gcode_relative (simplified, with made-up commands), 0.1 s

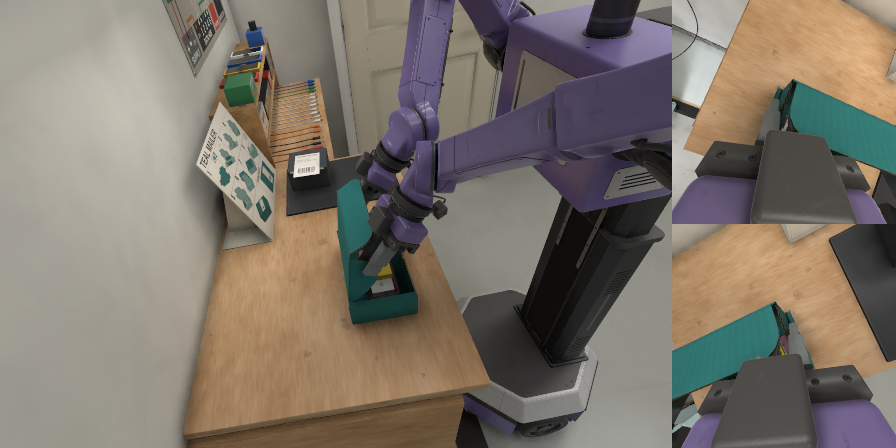R 502 -10 157, 57 -14 -81, -28 -96 -3, 16. L 509 166 156, 58 9 -81, 20 -98 3, 16. Base. Camera 552 579 642, 0 -74 -67, -98 13 -15

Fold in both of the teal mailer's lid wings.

T1 G91 G1 X-3.0 Y0.0 Z6.5 A-0.3 B0.6 C1.0 S15.8
T2 G91 G1 X-3.4 Y0.1 Z6.4 A0.2 B0.5 C-1.0 S15.7
